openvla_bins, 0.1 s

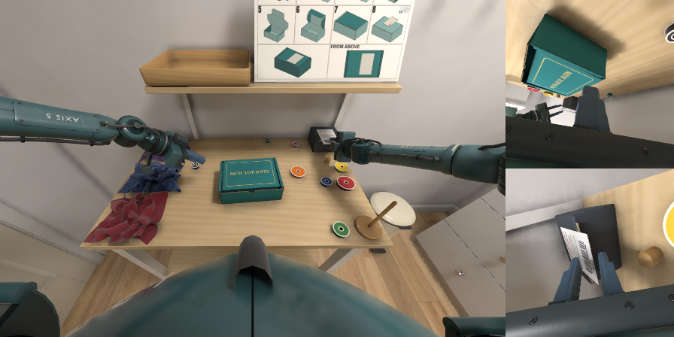R 344 -109 727, 0 -28 96, 1 96 28, 25. L -172 -29 560, 58 28 76, -47 -64 60, 0. Base. Head 0 46. Camera 527, 0 -70 -72

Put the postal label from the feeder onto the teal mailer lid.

128 128 128 128 128 128 0 128 128 128 128 128 128 0 128 128 128 128 128
